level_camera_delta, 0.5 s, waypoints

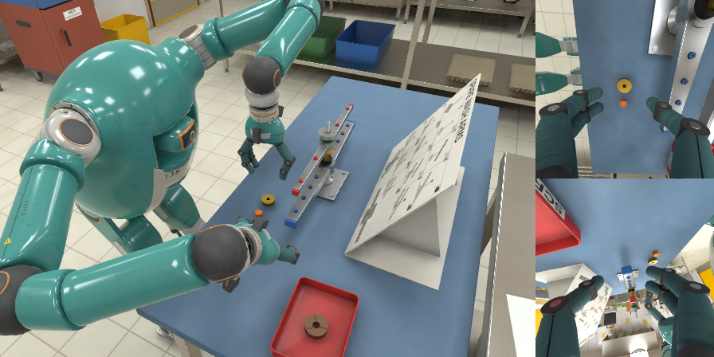R -13 551 459, 27 70 66, -85 -15 50, 58, tips 0 -38 146, 12 37 146, -12 37 147. L -21 556 673, 1 100 1, 89 -1 -46, 60, tips 0 39 146, 12 -38 146, -12 -37 146. Base. Camera 663, -2 66 76, 100 4 0

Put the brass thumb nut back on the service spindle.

R500500500t500500500i500500500m500500500 L497561494499500500501t500500500i500500500m500500500 B500500500
